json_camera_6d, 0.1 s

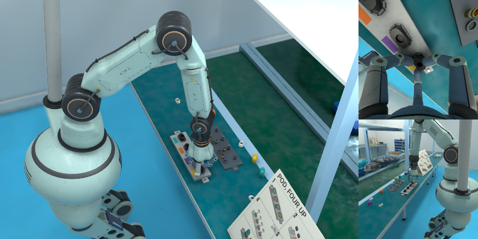R 76 187 1737, -1 73 69, 76 45 -47, 21, tips 0 -19 132, 17 8 132, -16 8 132. Base. Camera 1348, 1 -73 -69
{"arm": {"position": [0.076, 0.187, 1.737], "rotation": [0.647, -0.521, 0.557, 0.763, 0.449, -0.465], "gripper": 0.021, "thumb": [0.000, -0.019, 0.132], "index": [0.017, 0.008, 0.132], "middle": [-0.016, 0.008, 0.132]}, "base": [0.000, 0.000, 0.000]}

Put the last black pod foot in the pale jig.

{"arm": {"position": [0.076, 0.185, 1.736], "rotation": [0.647, -0.521, 0.558, 0.763, 0.450, -0.464], "gripper": 0.006, "thumb": [0.000, -0.018, 0.132], "index": [0.014, 0.007, 0.131], "middle": [-0.014, 0.008, 0.131]}, "base": [0.000, 0.000, 0.000]}
